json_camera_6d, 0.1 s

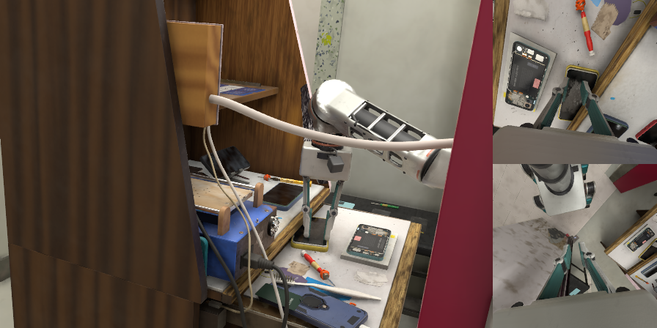R 706 -144 956, -6 96 28, -88 8 -47, 20. L 149 136 1010, -7 96 27, -98 -11 15, 29. Camera 387, 7 -96 -28
{"right": {"position": [0.706, -0.144, 0.956], "rotation": [0.475, 0.278, -0.835, -0.878, 0.082, -0.472], "gripper": 0.020}, "left": {"position": [0.149, 0.136, 1.010], "rotation": [-0.175, 0.259, -0.950, -0.982, -0.113, 0.150], "gripper": 0.029}}

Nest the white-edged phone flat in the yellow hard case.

{"right": {"position": [0.706, -0.143, 0.956], "rotation": [0.475, 0.278, -0.835, -0.878, 0.083, -0.472], "gripper": 0.020}, "left": {"position": [0.156, 0.127, 1.005], "rotation": [-0.174, 0.259, -0.950, -0.982, -0.112, 0.150], "gripper": 0.035}}
